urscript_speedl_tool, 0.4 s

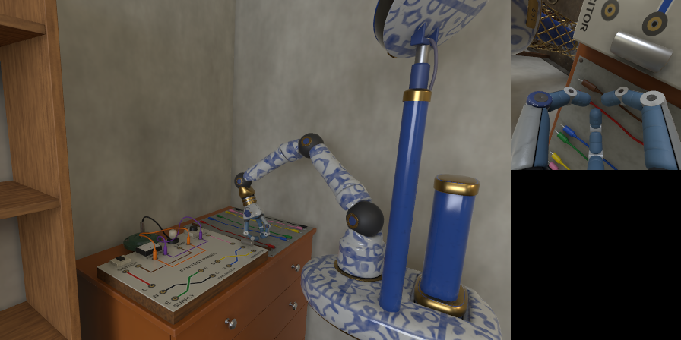R 46 496 1154, 35 88 -31, -66 47 59, 18, tips 0 -17 133, 15 8 132, -15 8 133. Base. Camera 1439, 1 18 98, 100 -4 0

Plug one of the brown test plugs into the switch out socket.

speedl(in_tool([-0.001, -0.006, 0.089, 0.00, 0.01, 0.04]), a=5)
rq_move(222)
set_thumb([0.000, 0.000, 0.000])
set_index([0.000, 0.000, 0.000])
set_middle([0.000, 0.000, 0.000])
set_base([0.000, 0.000, 0.000])
